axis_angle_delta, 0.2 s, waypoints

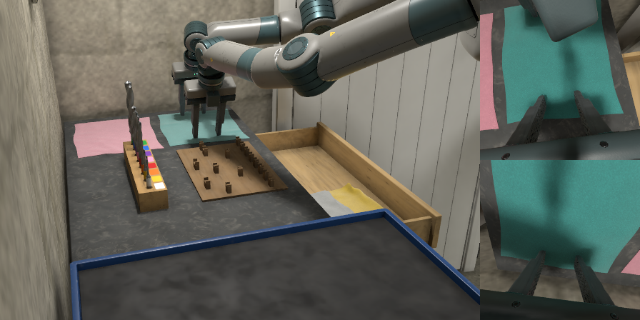R 833 -311 820, 17 -31 -93, 88 48 1, 55. L 744 -137 821, 17 -31 -93, -88 -48 0, 54. Camera 366 1246 1378, 18 -89 -41, -98 -20 -1

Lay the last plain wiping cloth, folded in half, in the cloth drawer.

right position: 0.0 -0.1 -0.1
left position: 0.0 0.0 -0.2
